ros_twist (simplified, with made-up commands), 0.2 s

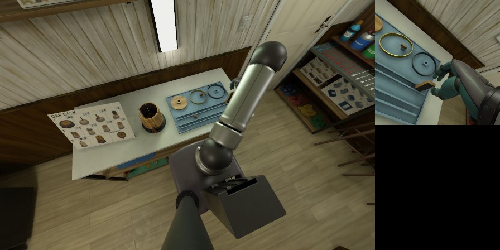R 484 -421 183, 0 0 -100, 100 1 0, 23, tips 15 27 125, 24 66 126, 7 66 125, -10 40 66, -21 40 59. Base. Camera 0 130 918, 41 -15 -90, -35 -94 0

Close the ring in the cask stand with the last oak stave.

twist: {linear: {x: 0.002, y: 0.009, z: 0.000}, angular: {x: 0.00, y: 0.00, z: 0.00}}
gripper: {position: 0.023}
thumb: {thumb_x: 0.000, thumb_y: 0.000, thumb_z: 0.000}
index: {index_x: 0.000, index_y: 0.000, index_z: 0.000}
middle: {middle_x: 0.000, middle_y: 0.000, middle_z: 0.000}
ring: {ring_x: 0.000, ring_y: 0.000, ring_z: 0.000}
little: {little_x: 0.000, little_y: 0.000, little_z: 0.000}
cmd_vel: {linear: {x: 0.000, y: 0.000}, angular: {z: 0.00}}
